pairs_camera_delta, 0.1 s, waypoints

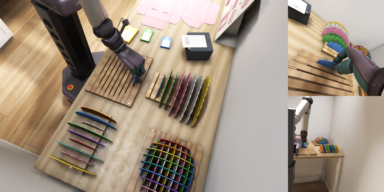R -28 -109 824, 8 52 85, 87 39 -32, 0, tips 14 42 124, 22 52 126, 6 55 126, -10 43 56, -22 42 51. Base. Camera 754, 3 -44 -90

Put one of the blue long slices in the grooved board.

position x=+0 y=+0 z=+0 rotation rx=-0.2 ry=-0.3 rz=+0.2 thumb thumb_x=+0 thumb_y=-1 thumb_z=+0 index index_x=+0 index_y=+1 index_z=+0 middle middle_x=+0 middle_y=+1 middle_z=+0 ring ring_x=+0 ring_y=-1 ring_z=+1 little little_x=+0 little_y=+0 little_z=+0 | base forward=+0 left=+0 turn_left=+0.0
